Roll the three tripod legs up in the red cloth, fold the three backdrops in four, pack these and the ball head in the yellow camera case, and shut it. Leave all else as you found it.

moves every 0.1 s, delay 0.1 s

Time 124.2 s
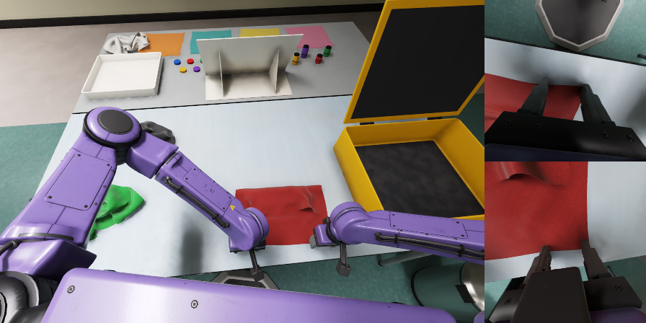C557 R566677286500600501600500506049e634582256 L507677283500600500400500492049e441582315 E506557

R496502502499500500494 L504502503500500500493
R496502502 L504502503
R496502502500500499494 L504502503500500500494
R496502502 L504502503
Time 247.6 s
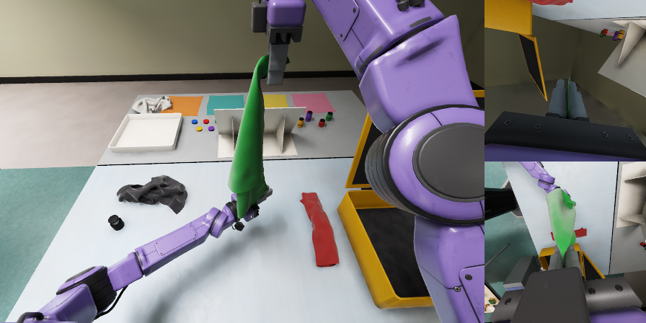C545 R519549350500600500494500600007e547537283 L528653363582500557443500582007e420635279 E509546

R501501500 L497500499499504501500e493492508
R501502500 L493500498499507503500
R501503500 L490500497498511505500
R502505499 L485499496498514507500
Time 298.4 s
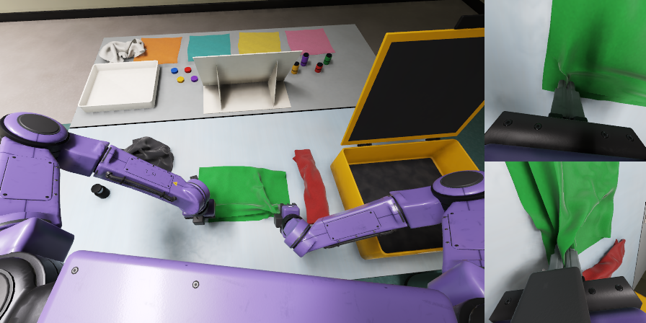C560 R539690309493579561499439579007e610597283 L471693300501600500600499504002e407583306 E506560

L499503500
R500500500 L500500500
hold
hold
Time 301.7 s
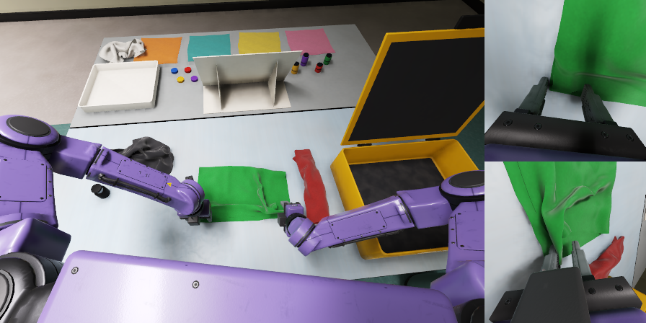C560 R542689309493579561499439579024e612595282 L467693300500600500600500504058e404582304 E506560

R516498502 L497498499
R522498502500500500503 L496497499
R524497502498500500500 L495495499500498500500
R521495502496500500505 L494493499500495500500
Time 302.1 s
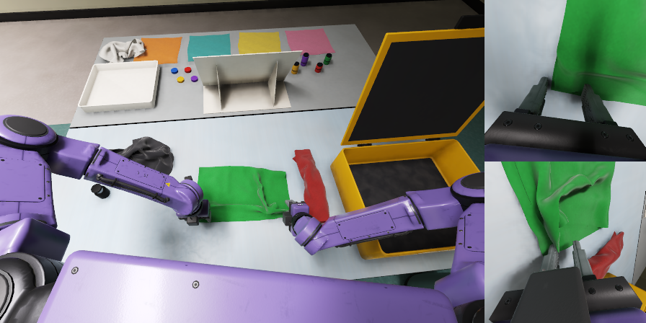C560 R547688310493579561499439579027e615593281 L466692300500600500600500504058e403582304 E506560

R516492501493500499500 L492490499500490500500
R511489501490500499507 L491487499500485500500
R508487501488500498500 L490483500500482500500
R507483502487500498506 L490479500500481500500
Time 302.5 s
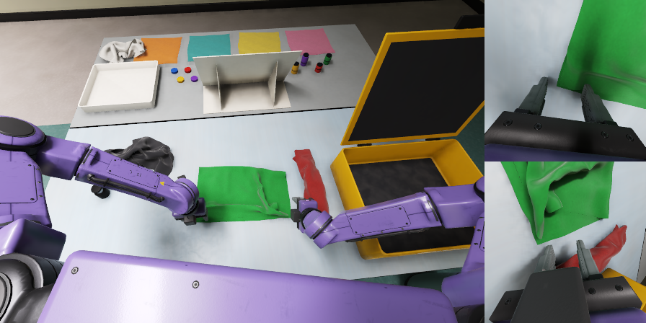C560 R552686310494584554498445584039e619586279 L463689300500600500599500515058e400580302 E506560

R506479502487500498500 L490475501500481500500e479487484
R505476503487500498506 L489472500500481500500e478488481
R503472503487500498500 L488468501500481500500
R502470504487500498505 L487466501500481500500
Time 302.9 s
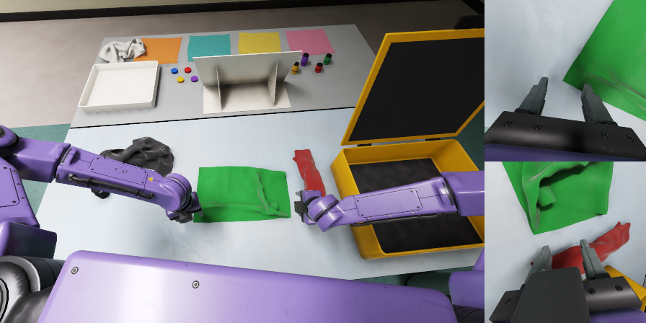C560 R554679311495591542497458591051e620576280 L460681300500600500593500536058e394576297 E506560

R501468504488500499500e499466499 L488465501500482500500
R500470504489500499500e498470499 L489468501499484500500
R500476503491500499500 L492474501499488500500
R500483503494500499500 L494482501499492501500
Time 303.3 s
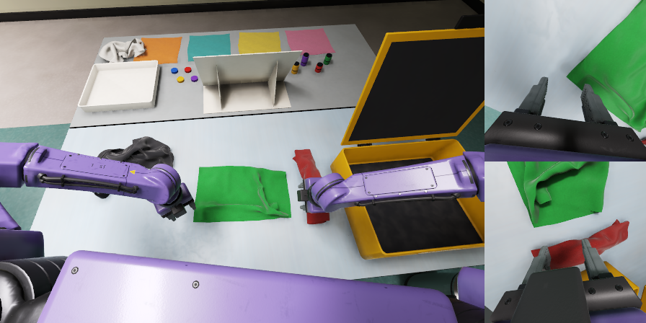C560 R554669312497595530497470595056e620565280 L456670300501600500584499554058e386571289 E506560

R500491502 L496490501
L498496501500498501500
hold
hold
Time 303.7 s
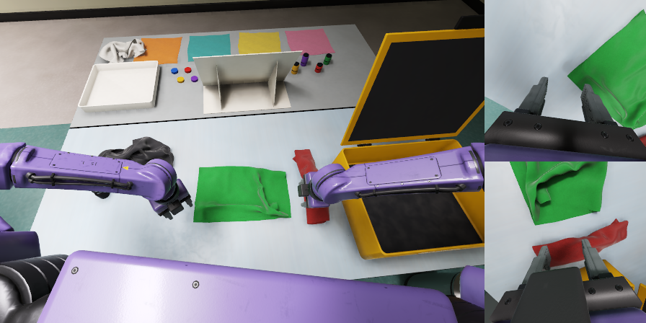C560 R554666313497597526497474596056e619561280 L455666300500600500581500558058e384569286 E506560

hold
R499500501500499500500 L502500500500498500500
R497500504499498500503 L504500500500495500500
R493500508499495499500 L508500500500491500500e504501507
R489500512498492499500 L511500500500486500500e507502510
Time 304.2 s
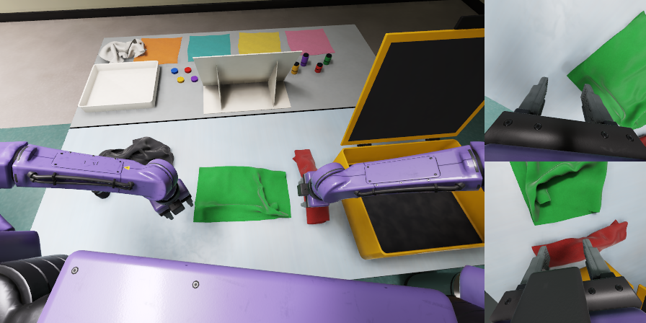C560 R554666314497597526495474597059e619561280 L456666301500600500579500561058e384569287 E506560

R485500515498489498500 L515500500500482500500
R482500517497487498500 L518500500500478500503
R481501518497486498500 L520501499500476500500
R481501518497486498503 L520501499500475499500
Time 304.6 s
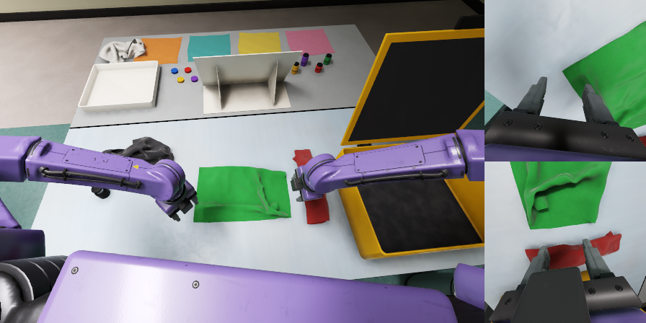C560 R549666318496597523483477596059e614560285 L460667300500600500565500576061e388570291 E506560

R482501518497486498500 L520501499500475499500
R482500518497486498500 L519501500500476500500e517504516
R482501517497486498500 L519501500500476500500
R482501517497486498500 L519502500500476500503
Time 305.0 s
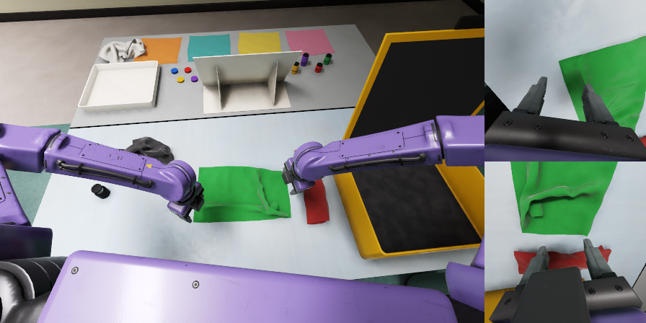C560 R543667324495598518467481593062e607559290 L467667300500600500542500591061e394569297 E506560

R482501516498486498500e484507511 L519502499500475500500
R482501516498486498500 L519503499500475500500
R482502515498486499500 L518503499500475500500
R483502514497486498503 L518502500500476499500
